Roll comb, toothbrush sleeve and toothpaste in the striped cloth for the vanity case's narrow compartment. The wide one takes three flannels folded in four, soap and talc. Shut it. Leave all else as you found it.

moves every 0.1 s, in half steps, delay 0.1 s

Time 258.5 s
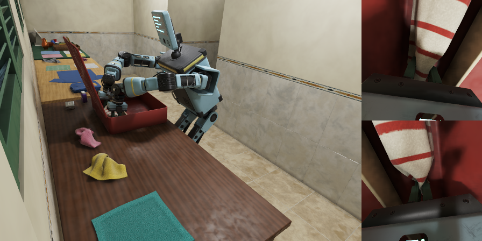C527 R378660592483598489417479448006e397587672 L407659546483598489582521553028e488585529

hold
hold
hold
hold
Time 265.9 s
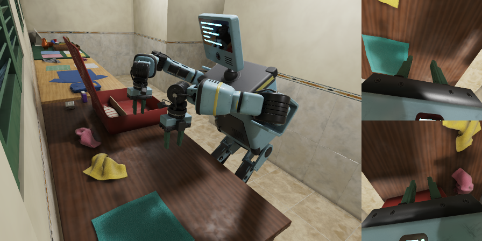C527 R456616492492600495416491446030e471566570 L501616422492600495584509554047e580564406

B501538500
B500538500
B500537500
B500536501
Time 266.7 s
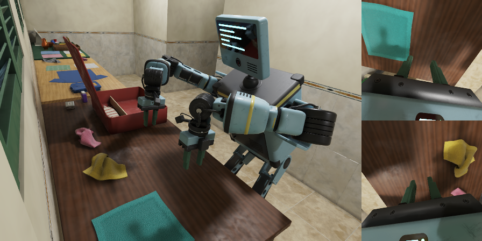C527 R473616464492600495416491446030e489566542 L518616394492600495584509554047e597564378

B500532501
B501530501
B501529500
B500528500
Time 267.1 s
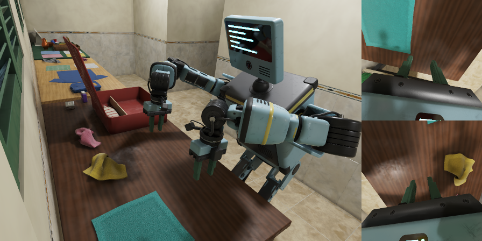C527 R481616452492600495416491446030e496566530 L526616382492600495584509554047e605564366

B500527500
B500525500
B500524500
B500523501
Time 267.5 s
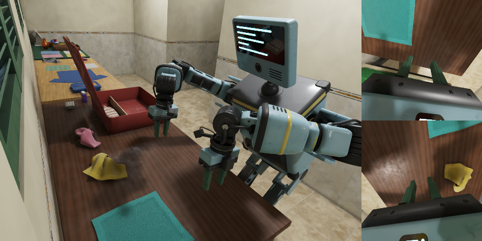C527 R487616442492600495416491446030e503566520 L532616373492600495584509554047e611564356

B501521501
B501520500
B500519500
B500517500
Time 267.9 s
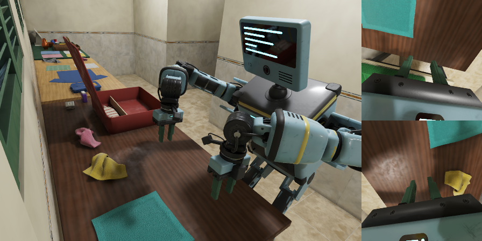C527 R492616433492600495417491446030e507566512 L538616364492600495584509554047e617564348

B500515500
B500514500
B500512500
B500511500
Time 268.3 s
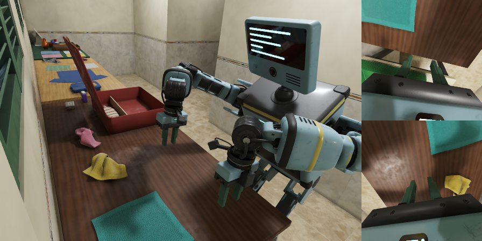C527 R496616428492600495417491446030e511566506 L541616359492600495584509554047e620564343

B500509500
B500507500
B500506500
B500504500
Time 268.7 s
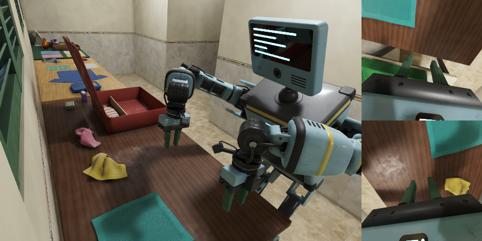C527 R498616424492600495417491446030e513566503 L544616355492600495584509554047e623564339

hold
hold
hold
hold
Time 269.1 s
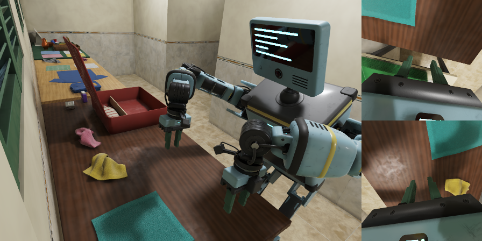C527 R499616423492600495417491446030e514566502 L544616354492600495584509554047e623564338

hold
R494510489500500500510 L484510505500500500497
R488524479502498499500 L466522512
R482538468 L451536516502498499500
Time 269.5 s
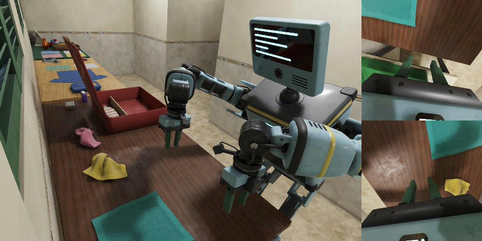C527 R499617423492600495417491446030e514567501 L543617355492600495584509554046e622565339

R479544461502498499500 L444544517502498499497
R479550461500498497500 L444552517502498499500
R480554462500498497500 L446554516
R481558467502500499500e504530458 L449556513500498500500e447530530
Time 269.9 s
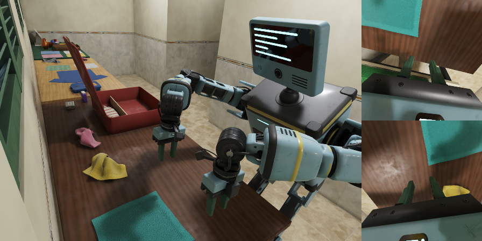C527 R494626415494600496417493444040e513572492 L532626359494600496583507555041e611570344

R482562468502500499500e506530459 L452560513e451530532
R482564471 L456564510500498500500e456540528
R480566475 L461566506e462542526
R481570480500500500500 L466570502500500500500e465542526
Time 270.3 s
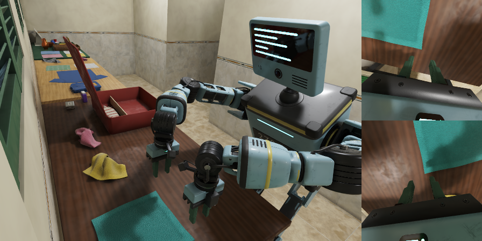C527 R490639408496600497417495444040e514580483 L521639362495600497582506557041e600578351

R483572483 L472570500
R486566486 L476566499
R488560492 L483560498
R493550495 L492550499
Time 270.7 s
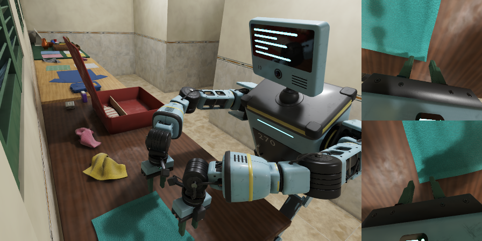C527 R486654404496600497417495444040e515589477 L515654362495600497582506557041e593588356

R499536498 L497538500
R500520500 L500520500
hold
hold
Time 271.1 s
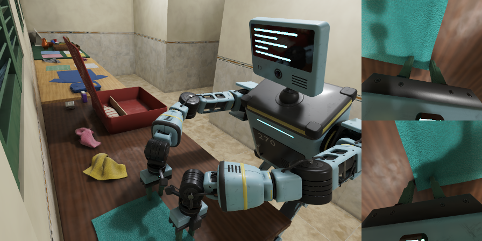C527 R485662404495600497418494444040e515594476 L513662362495600496582506557040e592593357

hold
R501504502502500499497 L500504500500500500497
hold
R500504500502498499497 L500504500500500500497
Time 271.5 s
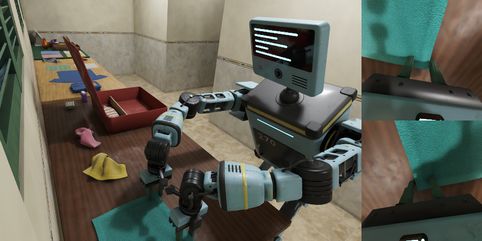C527 R485662404495600497418494444037e515594476 L514662362495600496582506557038e592593357

L500504500500500500497
R503504500500500500497
L500504500500500500497
R501504502500500497497
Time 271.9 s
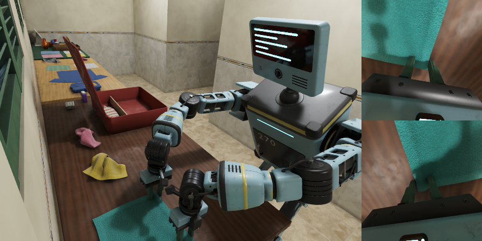C527 R485662404495600497418494443032e515594476 L514662362495600497582506556032e592593357

L500504500500500500497
R501504502502500499497
L499504498500500500497
R501504502502500499497
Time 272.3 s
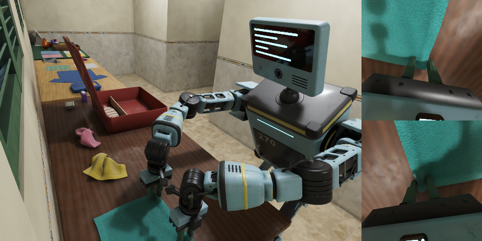C527 R485662404495600497418494443026e515594476 L514662362495600497582506556027e592593357

L500504500500500500497
R500504500502500499497
L502504499500500500497
R501504502500500500497
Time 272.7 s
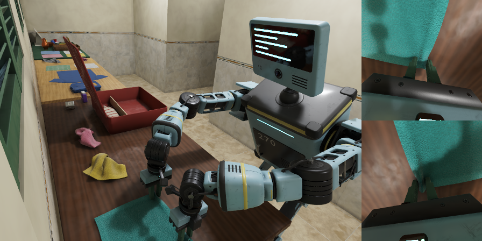C527 R485662404495600497418494443020e515594476 L514662362495600497582506556021e592593357

L499504498500500500497
R501504502502500499497
L502504499500500500497
R501504502502500499497
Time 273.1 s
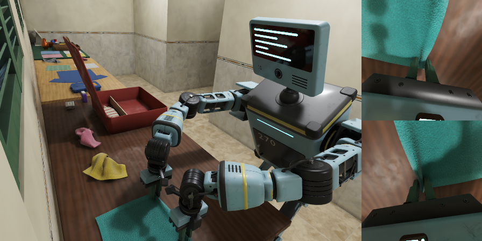C527 R485662404495600497418494443015e515594476 L514662362494600497582506556016e592593357

L500504497500500500497
R501504502502500499497
L500504500499500498497
R500504500500500500497
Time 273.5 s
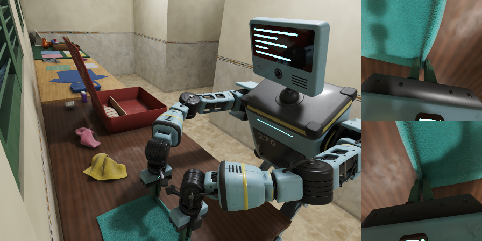C527 R485662404495600497418494443009e515594476 L514662362494600497582507556009e592593357

L500504500502500499497
hold
L502504499500500500500
R501504502500500497500
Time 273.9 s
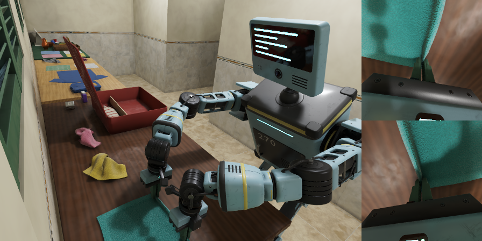C527 R485662404495600497418494443005e515594476 L514662362495600497582506556005e592593357

L500504500500500500497
hold
hold
R508492507500500503504e496480514 L508492504498500501500
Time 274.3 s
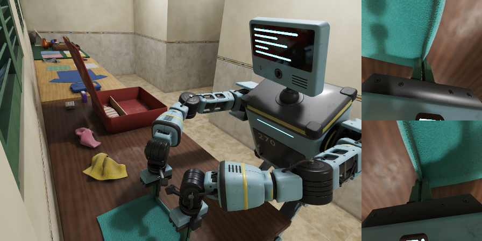C527 R485662404495600497418494443005e515594476 L514662362494600497582507556004e592593357

R516480513497500505500 L516480507495500504500
R529476520493502508500 L529476517493500508504e529460469
R540482527493502508500 L541482526495500509500e538454464
R546488532495502509500 L548490528493500508500
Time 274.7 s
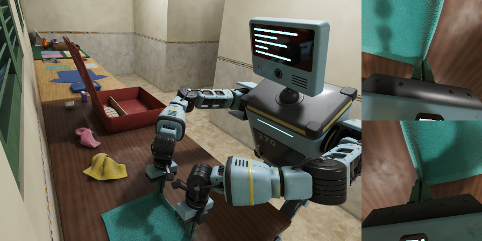C527 R490658407491599493418489444005e513589482 L518658365490599493582512556004e596588353

R548494533496502508500 L548496528495502507500
R548498533497500505500 L547498529497502505500
R548498533497500505500 L548496531497500505500
R548498533497502505500 L548498531495500504500
